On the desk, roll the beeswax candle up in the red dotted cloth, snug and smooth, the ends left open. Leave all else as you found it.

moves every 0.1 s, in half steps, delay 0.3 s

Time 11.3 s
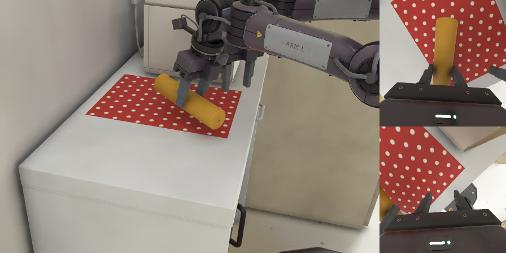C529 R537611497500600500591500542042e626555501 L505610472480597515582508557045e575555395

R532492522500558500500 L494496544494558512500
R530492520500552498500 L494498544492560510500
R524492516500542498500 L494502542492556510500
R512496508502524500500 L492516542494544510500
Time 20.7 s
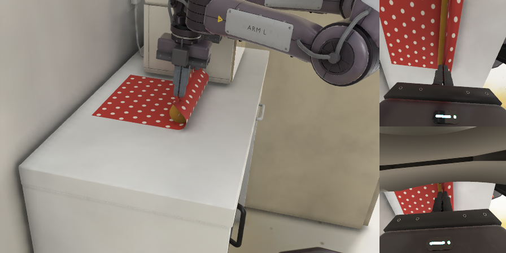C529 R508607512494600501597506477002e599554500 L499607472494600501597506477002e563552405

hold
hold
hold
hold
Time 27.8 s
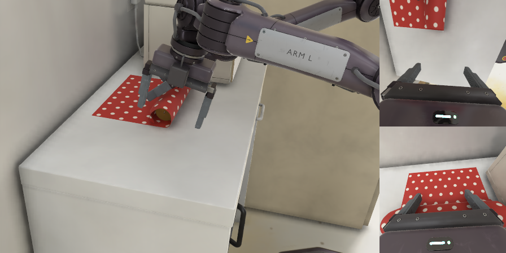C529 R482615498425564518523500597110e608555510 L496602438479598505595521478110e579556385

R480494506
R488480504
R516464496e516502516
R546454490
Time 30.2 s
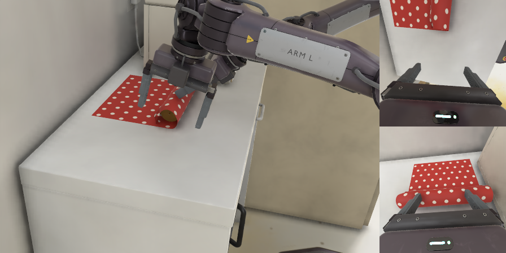C529 R501610493425564518523500597110e622554515 L496602438479598505595522478110e579555384

R444516514
R440524516
R438530516
R436530516
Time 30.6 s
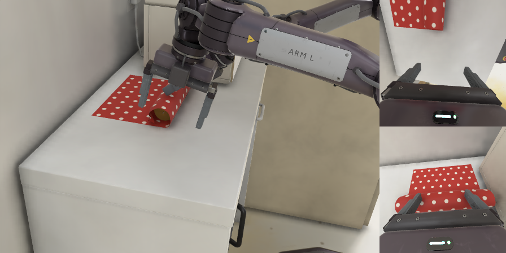C529 R491610495425563518523500597110e615554513 L496602438479598505595522478110e579555384

R442530514
R452526512
R466522508
R478516506
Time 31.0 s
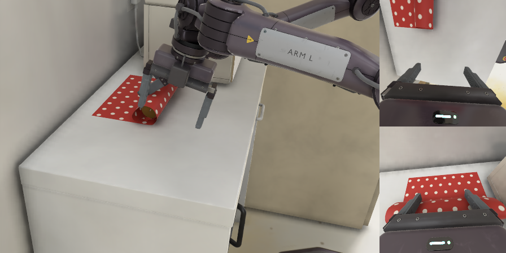C529 R476615499425564518523500597110e601553509 L496602438479598505595522478110e579556384

R492510502
hold
hold
hold
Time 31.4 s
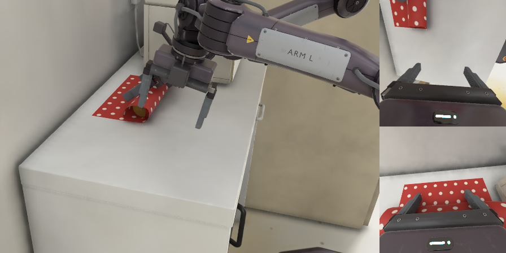C529 R470618500425564517523500597110e595552507 L496602438479598505595522478110e579556384

R496496502
R492482502
R514462498
R546452490e548510524
R564454486
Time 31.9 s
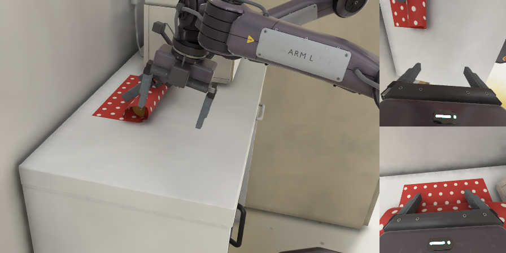C529 R469617501426565517523500597110e593552507 L496602438479598505595522478110e579556384

R566462486
R560480486
R550496488
R530502492
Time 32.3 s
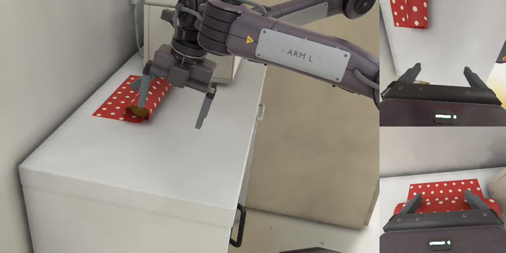C529 R477609499426564517523500597110e603553512 L496602438479598505595522478110e579556384

hold
hold
hold
R500510502
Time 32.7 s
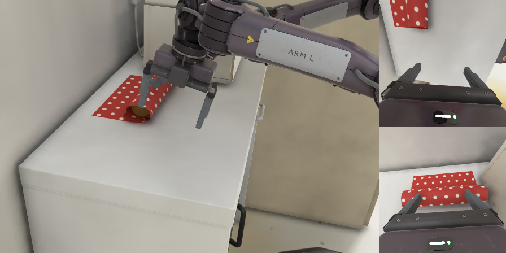C529 R487606496425564517523500597110e612554513 L496602438479598505595522478110e579556384

R496520502
R494520502
R492514502
R488506504
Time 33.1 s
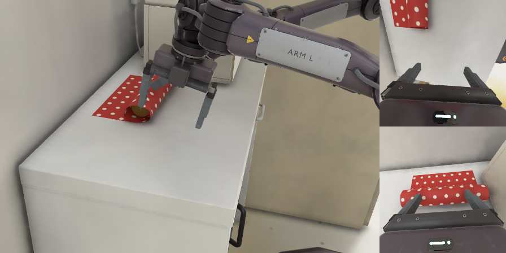C529 R487609497426564517523500597110e611554513 L496602438479598505595522478110e579556384

R480498504
R466500508
R452504512
R446514514
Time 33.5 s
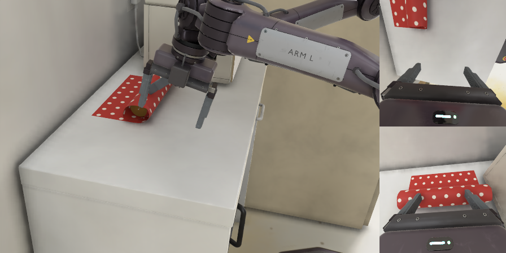C529 R484610497425564518523500597110e608554512 L496602438479598505595522478110e579556384

R446524514
R452530512
R460530510
R474520506
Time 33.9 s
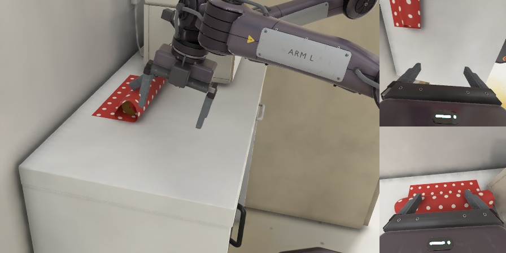C529 R473610500424563518523500597110e600553510 L496602438479598505595522478110e579556384

R486514504
R490502504
R494486502
R522464496
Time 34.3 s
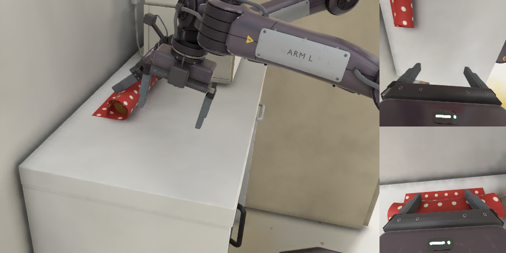C529 R463613502425564518523500597110e589550507 L496602438479598505595522478110e579556384

R556454488e556516526
R570470484
R564490486
R538502492
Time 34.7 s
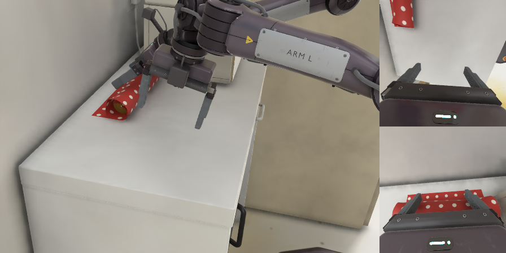C529 R466609501426565517523500597110e591551508 L495602438479598505595522478110e579556384

hold
R500500498
hold
R502500500
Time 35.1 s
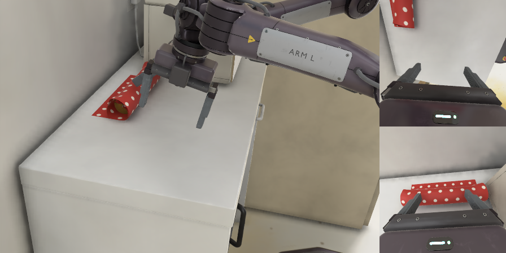C529 R476607499425564517523500597110e602553512 L496602438479598505595522478110e579556384

R502508500
R498518500
R494520502
R492514504
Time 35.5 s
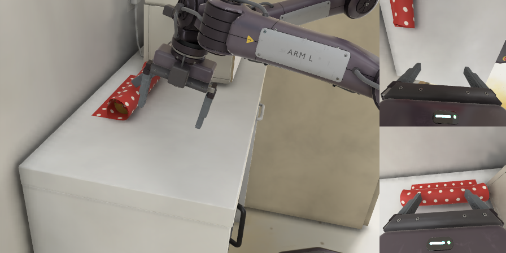C529 R476607499425564517523500597110e602553512 L496602438479598505595522478110e579556384

R486504504
R478502506
R460504512
R444508514
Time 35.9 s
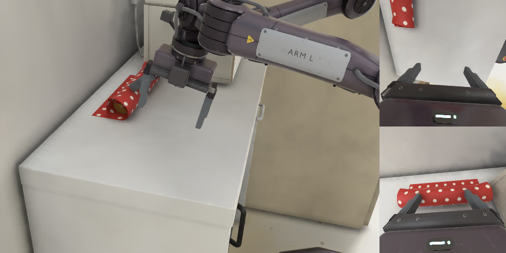C529 R474610499425564517523500597110e599553511 L496602438479598505595522478110e579556384

R436520518
R434530518
R442532514
R454528512
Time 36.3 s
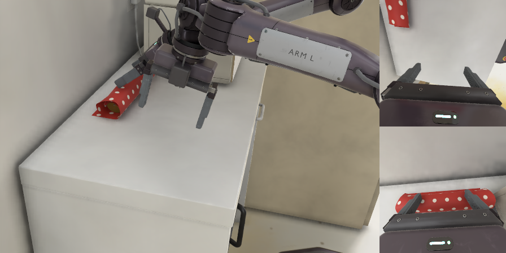C529 R461610502424563518523500597110e588550508 L496602438479598505595522478110e579556384

R470522508
R484516506
R488502504
R492486504
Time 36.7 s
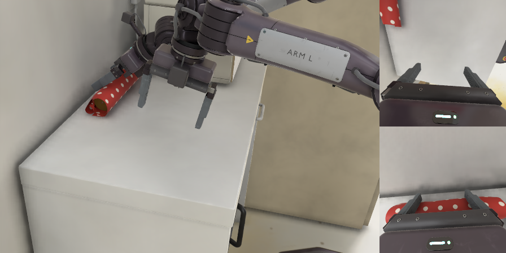C529 R449614505425563518523500597110e572542503 L496602438479598505595522478110e579556384

R512468500
R538454494
R564450488500500498500
R580446482500500496500e584538532
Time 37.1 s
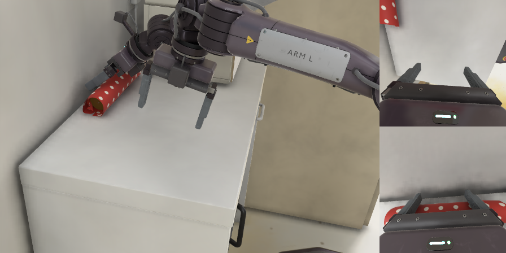C529 R447613506425564517523500597110e569539503 L496602438479598505595522478110e579556384

R592456478500500494500e584530532
R598470476498500492500
R600478476498500490500
R600478476498500490500
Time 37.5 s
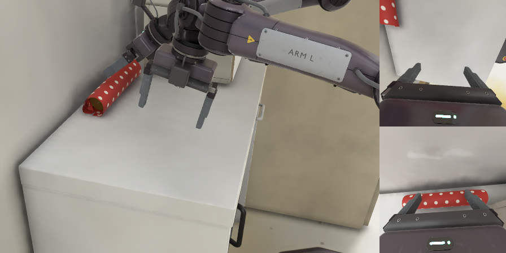C529 R464601502427567517523500597110e591550511 L496602438479598505595522478110e579556384

R586480480498500492500
R570486484498500494500
R542492490
R516498496500500498500
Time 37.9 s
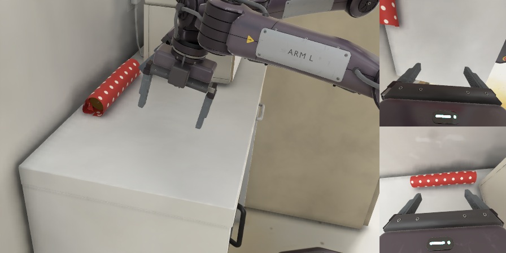C529 R485596497432572516522500597110e608553515 L496602438479598505595522478110e579556384

R502500500
hold
hold
hold
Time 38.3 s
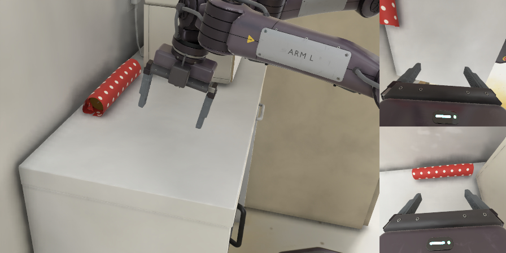C529 R490596496433573515522500597110e611553517 L496602438479598505595522478110e579556384

hold
hold
hold
hold
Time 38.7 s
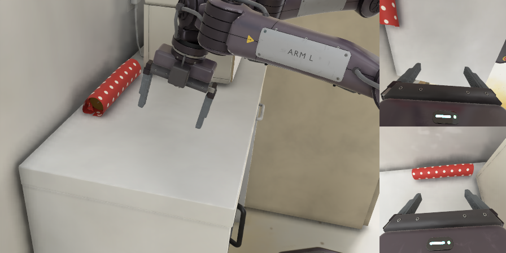C529 R490595496434573515522500597110e611553517 L496602438479598505595522478110e579556384

hold
hold
hold
hold
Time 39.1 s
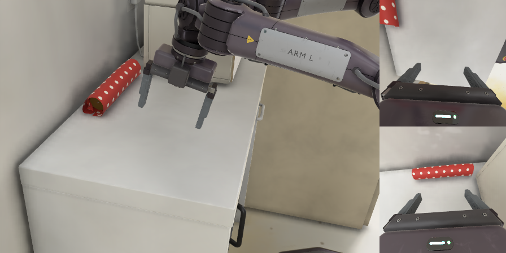C529 R490596496434573515522500597110e611553517 L496602438479598505595522478110e579556384

hold
hold
hold
hold
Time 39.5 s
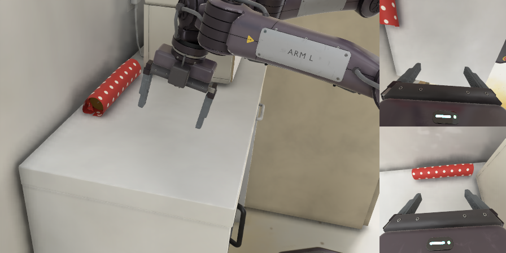C529 R490596496434573515522500597110e611553517 L496602438479598505595522478110e579556384

done
